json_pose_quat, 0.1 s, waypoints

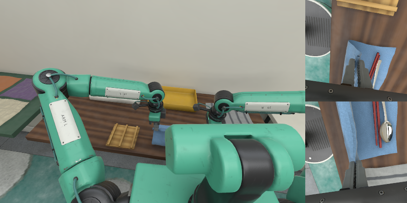R 451 -121 110, 0 9 -100, 100 -7 -1, 2. L 469 120 112, -2 -8 -100, 100 -7 -1, 7. Base. Camera -68 114 698, 78 5 -62, 9 -100 4
{"right": {"position": [0.451, -0.121, 0.110], "rotation": [0.031, -0.730, -0.682, -0.029], "gripper": 0.002}, "left": {"position": [0.469, 0.120, 0.112], "rotation": [0.024, 0.729, 0.683, -0.034], "gripper": 0.007}, "base": [0.000, 0.000, 0.000]}

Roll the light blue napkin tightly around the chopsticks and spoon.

{"right": {"position": [0.501, -0.124, 0.111], "rotation": [0.026, -0.729, -0.684, -0.026]}, "left": {"position": [0.520, 0.116, 0.113], "rotation": [0.025, 0.731, 0.682, -0.032], "gripper": 0.008}}
